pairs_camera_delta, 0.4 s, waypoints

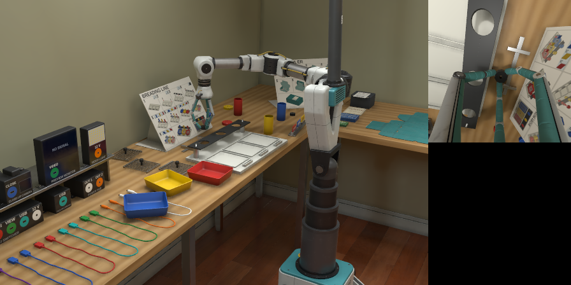R -47 -78 2558, -1 93 36, -67 -27 69, 26, tips 0 -16 199, 18 10 199, -18 10 199. Base. Camera 1794, 0 -93 -35

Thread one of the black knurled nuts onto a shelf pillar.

position x=-25 y=+45 z=-125 rotation rx=+0.1 ry=-37.3 rz=-14.2 grip=-15 thumb thumb_x=+0 thumb_y=-1 thumb_z=+0 index index_x=-11 index_y=-2 index_z=-3 middle middle_x=+11 middle_y=-1 middle_z=-3 | base forward=+0 left=+0 turn_left=+0.0
